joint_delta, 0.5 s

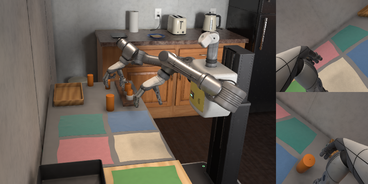R joints 71 59 -36 110 -116 99 -125, 596 -181 157, 0 0 -100, 100 -1 0, 68, tips 12 9 134, 26 93 136, 7 93 136, -11 44 71. L joints 91 89 -57 122 -91 83 -124, 493 260 223, 0 0 -100, -100 0 0, 104, tips 9 10 133, 25 -112 135, 7 -113 135, -11 -113 131. Torso joints 534. Base. Camera 862 1627 853, -21 -90 -38, -98 22 3

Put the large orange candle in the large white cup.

R490445453468437460508501t500500500i500500500m500500500r499500499 L501501501499502500499500 B500500500
